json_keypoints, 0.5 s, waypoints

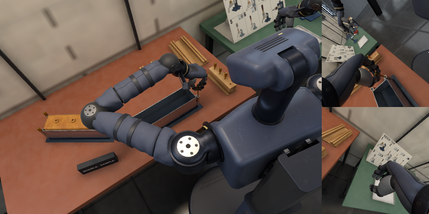R 445 -400 212, 0 0 -100, 100 0 0, 21, tips 15 29 124, 21 65 125, 4 65 125, -13 65 122, -27 67 109. L 378 39 149, 4 -2 -100, 0 100 -2, 3, tips 16 -36 124, 25 -54 125, 6 -54 125, -10 -43 56, -22 -42 51. Base. Camera -178 318 946, 55 -10 -83, -37 -92 -13
{"right": {"points": [445.5, -400.6, 331.9, 424.7, -400.2, 212.0, 465.6, -400.3, 211.9], "thumb": [15.1, 29.2, 124.0], "index": [21.1, 65.2, 125.0], "middle": [4.2, 64.9, 124.8], "ring": [-13.0, 64.8, 121.6], "little": [-27.5, 67.3, 109.4]}, "left": {"points": [373.0, 41.9, 269.1, 378.0, 50.7, 149.0, 378.0, 28.1, 149.4], "thumb": [15.5, -36.3, 124.2], "index": [24.7, -53.9, 125.4], "middle": [6.1, -53.9, 125.2], "ring": [-10.0, -43.2, 55.6], "little": [-21.9, -41.8, 50.8]}, "base": [0.0, 0.0, 0.000]}

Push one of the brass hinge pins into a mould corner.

{"right": {"points": [444.8, -401.2, 332.2, 424.6, -400.6, 212.1, 465.7, -400.4, 212.3], "thumb": [15.1, 29.0, 124.0], "index": [21.2, 65.3, 125.0], "ring": [-13.0, 64.5, 121.2], "little": [-27.5, 66.7, 109.2]}, "left": {"points": [372.2, 44.1, 229.0, 377.1, 51.6, 108.9, 377.1, 31.6, 109.3], "thumb": [17.1, -52.8, 118.4], "index": [21.9, -44.6, 121.7], "middle": [5.3, -45.5, 121.2], "ring": [-10.1, -43.5, 55.5], "little": [-21.5, -41.8, 50.7]}, "base": [0.0, 0.0, -0.001]}
